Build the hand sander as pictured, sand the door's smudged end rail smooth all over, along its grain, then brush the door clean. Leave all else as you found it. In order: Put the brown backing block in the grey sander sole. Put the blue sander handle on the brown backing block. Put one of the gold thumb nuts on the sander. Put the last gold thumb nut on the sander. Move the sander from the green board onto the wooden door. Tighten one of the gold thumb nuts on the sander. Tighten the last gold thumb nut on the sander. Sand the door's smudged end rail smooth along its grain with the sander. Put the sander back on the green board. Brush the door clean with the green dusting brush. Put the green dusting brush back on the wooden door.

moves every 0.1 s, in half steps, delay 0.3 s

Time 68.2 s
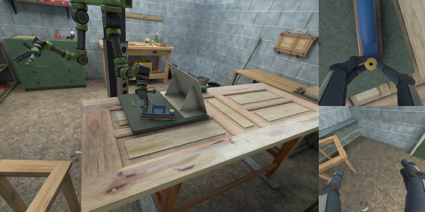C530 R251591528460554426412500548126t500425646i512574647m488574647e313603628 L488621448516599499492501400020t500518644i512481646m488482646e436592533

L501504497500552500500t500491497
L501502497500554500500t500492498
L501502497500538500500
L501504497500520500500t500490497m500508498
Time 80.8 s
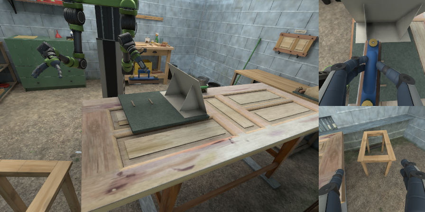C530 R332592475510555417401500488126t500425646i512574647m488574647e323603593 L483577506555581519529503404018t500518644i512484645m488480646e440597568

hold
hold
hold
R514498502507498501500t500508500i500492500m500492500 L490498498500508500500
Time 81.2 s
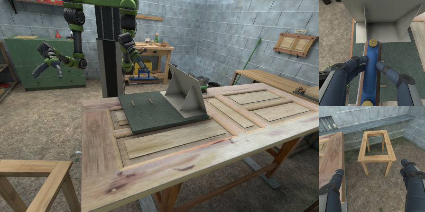C530 R331592475510555417401500488126t500425646i512574647m488574647e324603593 L483577506556581519529503404018t500518644i512484645m488480646e440597568

R529498500513496500500t500512500i500488500m500488500 L480502494500516500500
R550496498521494503500t500511500i500489500m500489500 L468506489500526500500
R564496499526494503500t500510499i500490499m500490499 L460510486500532500500
R570496498529492504500t500511500i500489500m500489500 L451512481500540500500
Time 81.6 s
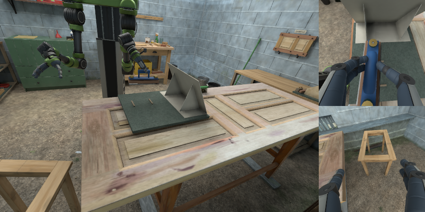C530 R332592475510556418401500487123t500429646i512570647m488570647e323603593 L482577505556581518527503404018t500518644i512484645m488480646e440597568

R568496499529494504500t500511500i500489500m500489500 L443516478498548501500
R560496500526494503500t500512500i500488500m500488500 L434518474498556501500
R547496502521496503500t500503500i500498500m500498500 L427520473499560503500
R528496502t500514500i500490500m500490500 L423522473501562502500
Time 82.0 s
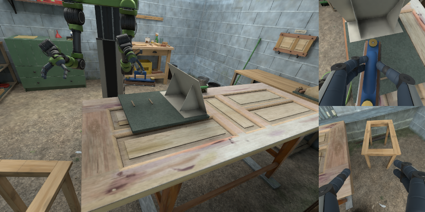C530 R343592474512568428401500483095t500443646i512556647m488556647e324602585 L475580502559581506507503400018t500518644i512484645m488480646e438599572

Rt500504500i500496500m500496500 L421524473501564502500
Rt500511500i500491500m500491500 L422524475500564500500
Rt500498500i500500499m500500499 L420524476498564501500
Ri500501500m500501500 L420524476498564501500
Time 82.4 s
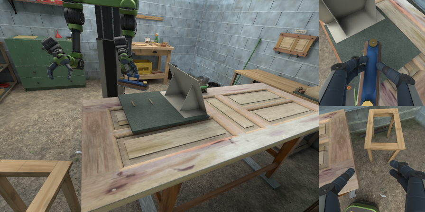C530 R351592474512576437402500482075t500454646i512547647m488547647e326600577 L463584496557581485471503404018t500518644i512484645m488480646e436601580

L420526476501564502500
L418528477501564502500
L418528477501564502500
L417528480498564501500
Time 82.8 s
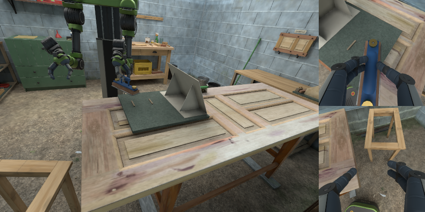C530 R351592474512576437402500481071t500455646i512544647m488544647e326599576 L449589491547581465437503422018t500518644i512484645m488480646e436602587

L418528481500564500500t500475489i500517494m500528485
L419530483501564502500
L419528483501564502500
L419530483501564502500
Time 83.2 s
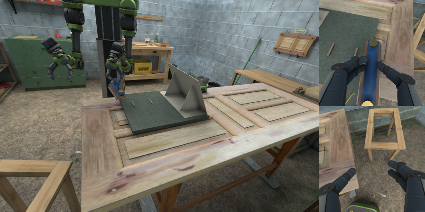C530 R351592474512576437402500481073t500454646i512545647m488545647e326599576 L435595486531581450413503452018t500518644i512484645m488480646e436603590

L419530483501564502500
L420532485501564502500
L422530486498562501500
L429530490498560501500
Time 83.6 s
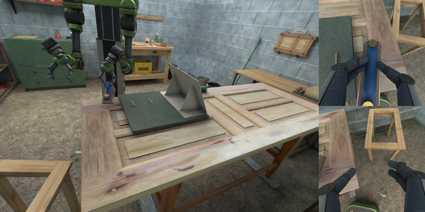C530 R351592474512576437402500481073t500454646i512545647m488545647e326599576 L420601482509581442401503488018t500518644i512484646m488481646e436603589

L434526492500554500500
L444522494501548502500
L451518495501540502500
L461514497500532500500
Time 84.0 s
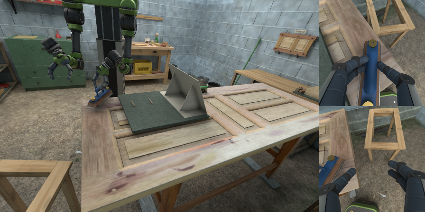C530 R351592474512576437402500481073t500454646i512545647m488545647e326599576 L406607479488581442403503525018t500518644i512484646m488481646e435602584

L471508499500524500500
L483502501500514500500
L493500503
hold
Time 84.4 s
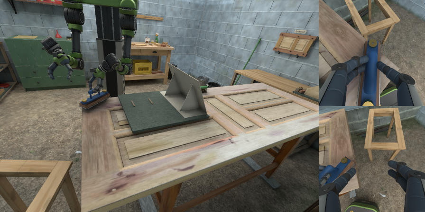C530 R351592474512576437402500481073t500454646i512545647m488545647e326599577 L397611478474581447412503547018t500518644i512484646m488481646e434601578

hold
hold
hold
L500494504
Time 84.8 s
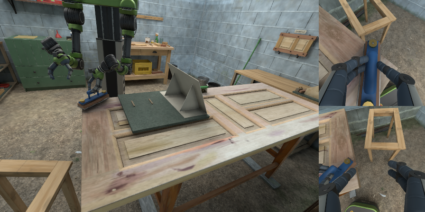C530 R351592474512576437402500481073t500454646i512545647m488545647e326600577 L396612478472581448414502551018t500518644i512484646m488481646e434600577

L499492507
L499490507
hold
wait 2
L501510502499502503500
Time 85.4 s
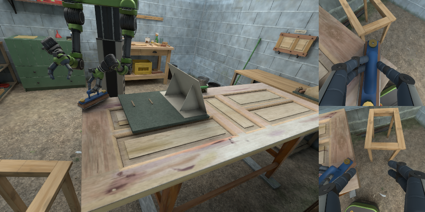C530 R351592474512576437402500481073t500454646i512545647m488545647e326600577 L395611478472581448414502551018t500518644i512484646m488481646e434600577

L503522501495502504500
L504530503495502504500
L504526503497502504500
L502520504
L501516502
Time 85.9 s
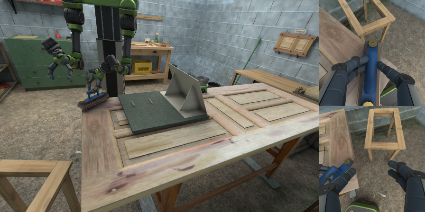C530 R351592474512576437402500481073t500454646i512545647m488545647e326599577 L395613478470580448414502551018t500518644i512484646m488481646e434601578

L501516502
L502518504
R501500502 L503520505
L503522505
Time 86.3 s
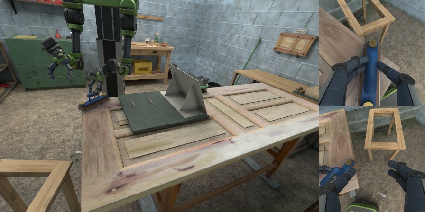C530 R351592474512576437402500481073t500454646i512545647m488545647e326599577 L396618478469579447415501552018t500518644i512484646m488481646e435601580

L503524505
hold
Lt500473486i500519492m500522492
hold
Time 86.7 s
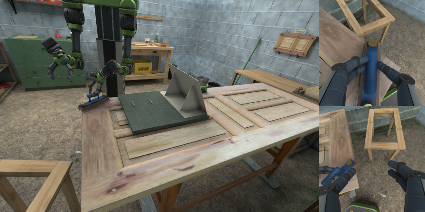C530 R351592475512576437402500481073t500454646i512545647m488545647e326599577 L396619478468578446415501552018t500518644i512484646m488481645e435601581

hold
R513508494511504499500
R527518487522510496500
R542530478538516495500
R553540472546522494500
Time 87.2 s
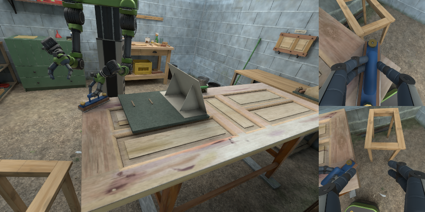C530 R351592475512576437402500481073t500454646i512545647m488545647e326599576 L396619478468578445415502552019t500518644i512484645m488481646e435601581

R564546467553526495500
R570552465557530495500
R570550467557530495500
R568550470554530497500
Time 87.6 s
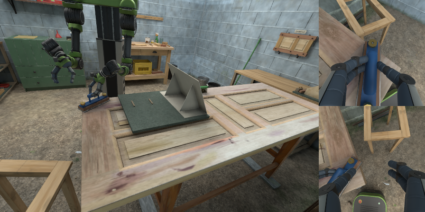C530 R358598471509588454400506492073t500454646i512545647m488545647e329597569 L396619478468578445414502552018t500518644i512484645m488481646e435601581

R562546473547530497500
R560542476543528497500
R552538480537526498500
R547534482533524500500
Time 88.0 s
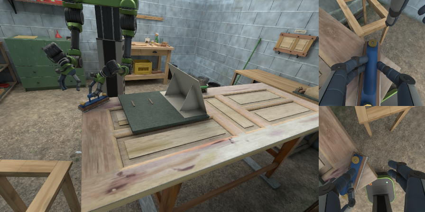C530 R370607466506599485401507513073t500454646i512545647m488545647e334589555 L396619478468578445415502552019t500518644i512484645m488481646e435601581

R540532486527522501500
R534530488522518500500
R525530492515512499500
R514530496
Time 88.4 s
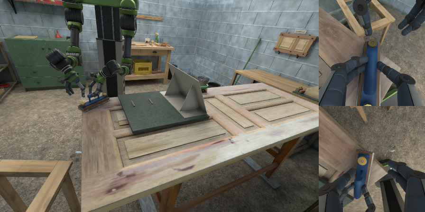C530 R379614463505600508405503530073t500454646i512545647m488545647e339582546 L396619478468578445415502552019t500518644i512484645m488481646e435601581

R505524497
R500520500
R500512500
hold
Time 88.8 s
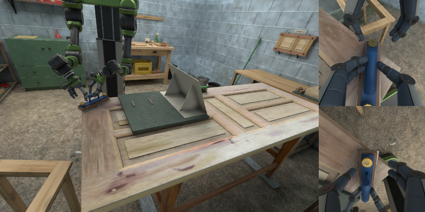C530 R383619462506598516407500536073t500454646i512545647m488545647e342578542 L396619478468578445415502552019t500518644i512484645m488481646e435601581

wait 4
R502500499
hold
hold
hold
R501514511
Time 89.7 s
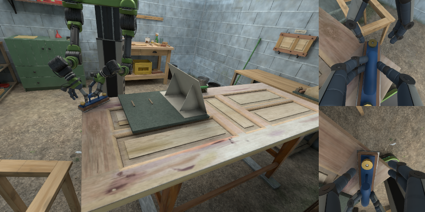C530 R383621462506599516407500536073t500454646i512545647m488545647e342578542 L396619478468578445415502552019t500518644i512484645m488481646e435601581

R500530520
R501534521
R499528512
R496516500
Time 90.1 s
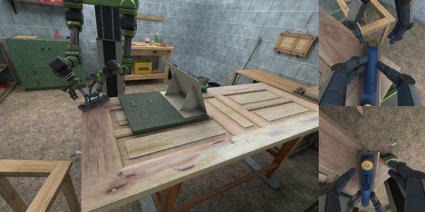C530 R383623462506599516407500536073t500454646i512545647m488545647e342578542 L396619478468578445415502552019t500518644i512484645m488481646e435601581

R489508492
R481502483
R473500475
R466498474
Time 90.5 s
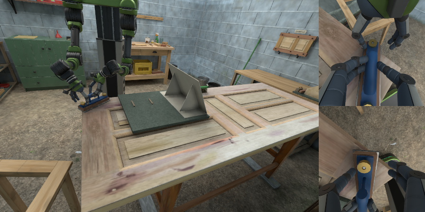C530 R382627464506599516407500536073t500454646i512545647m488545647e341581545 L396619478468578445415502552019t500518644i512484645m488481646e435601581

R461500479
R459500493
R457500507
R465500525
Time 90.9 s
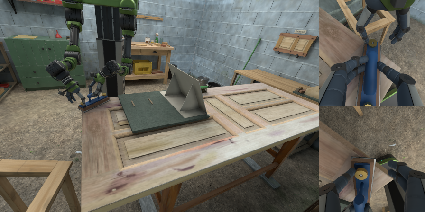C530 R378627460506599516407500536075t500453646i512545647m488545647e340579542 L396619478468578445415502552019t500518644i512484645m488481646e435601581

R473500537t500502499
R492502544t500502499
R510502549
R529502542
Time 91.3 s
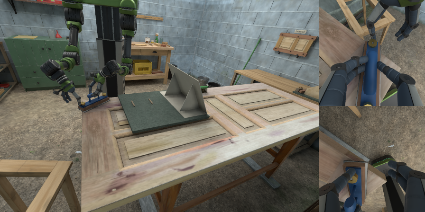C530 R371627461507599515407500537075t500453646i512545647m488545647e337580543 L396619478468578446415502552019t500518644i512484645m488481646e435601581

R541500529
R547500511t500496501
R548502495t500493501
R543502475500498500500t500490501
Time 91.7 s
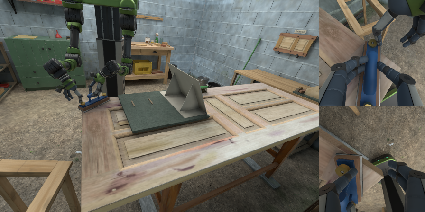C530 R371627468506599516407500537069t500459645i512545647m488545647e336585549 L396619478469578445414502552019t500518644i512484645m488481646e435601581

R532502460t500487500
R514500449t500489500
R495498452t500494499
R478498464t500499500
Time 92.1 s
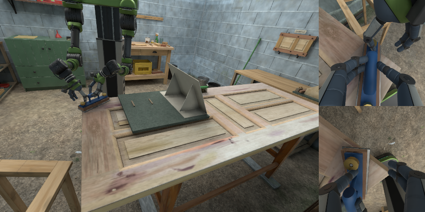C530 R379628468506598516406500535071t500457646i512545647m488545647e339585549 L396619478469578445414502552019t500518644i512484645m488481646e435601581

R466498476t500503500
R461500492t500505500
R459500506
R465502523t500504500
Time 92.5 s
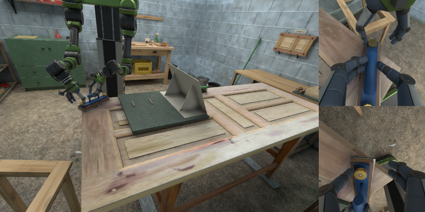C530 R378628460506598516407500535079t500449645i512545647m488545647e340579542 L396619478468578446415502552019t500518644i512484645m488481646e435601581

R475500536
R490502545
R509502551t500503501
R527502543
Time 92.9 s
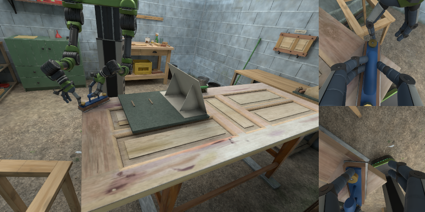C530 R371627461506599515407501536076t500451645i512545647m488545647e337580543 L396619478468578446415502552019t500518644i512484645m488481646e435601581

R541500529
R547502511t500496500
R548502495t500494500
R543502475t500491500
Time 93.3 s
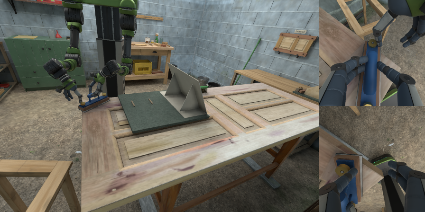C530 R371627468506599515407500536069t500459646i512545647m488545647e336585549 L396619478469578445414502552019t500518644i512484645m488481646e435601581

R535500461t500488500
R523500456t500488499
R515498462t500493499
R509498478t500499500
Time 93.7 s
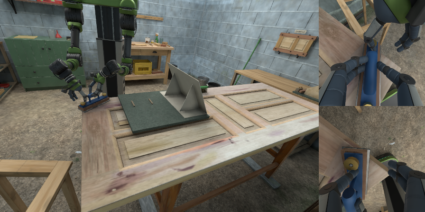C530 R379628468506598516406500535070t500458646i512545647m488545647e339585549 L396619478469578445414502552019t500518644i512484645m488481646e435601581

R506498490t500503500
Rt500505500
hold
hold
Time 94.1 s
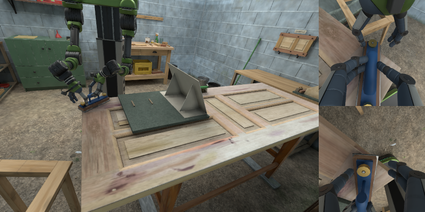C530 R381628462506598516407500535078t500449645i512545647m488545647e341579543 L396619478468578446414502552019t500518644i512484645m488481646e435601581

R499500507
R499500512
R490500502
R480500485
R467500478
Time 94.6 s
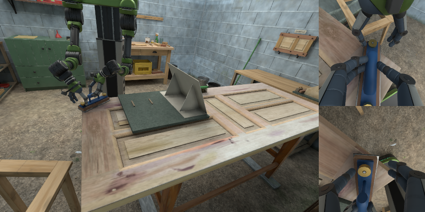C530 R381628462506599516407500536074t500454645i512545647m488545647e341579543 L396619478468578446415502552019t500518644i512484645m488481646e435601581

R461500479
R459500493
R457500507
R465502523t500503501
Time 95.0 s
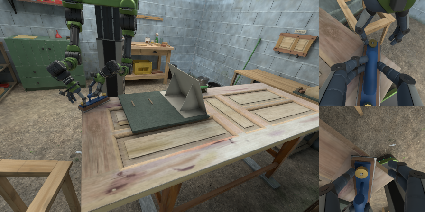C530 R379628461506599516407500536074t500453645i512545647m488545647e340579542 L396619478468578445415502552019t500518644i512484645m488481646e435601581

R475500536
R490502545t500504501
R511502550
R529502542
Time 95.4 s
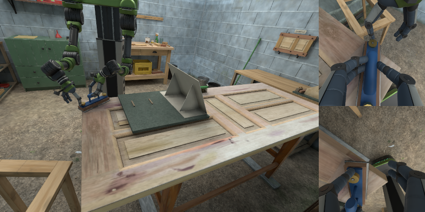C530 R371628460507599515407501536076t500452645i512545647m488545647e337580543 L396619478468578446415502552019t500518644i512484645m488481646e435601581

R541500529
R545502512t500496500
R547502496t500493499
R542502476t500490499
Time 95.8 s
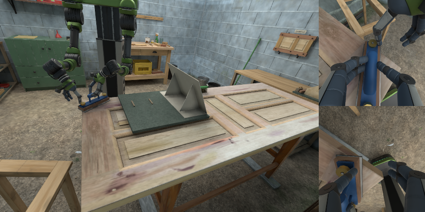C530 R371628468506599515407500536069t500459646i512545647m488545647e336585549 L396619478469578445414502552019t500518644i512484645m488481646e435601581

R532500460t500488499
R514498451t500488500
R495498452t500494500
R478500462t500498500
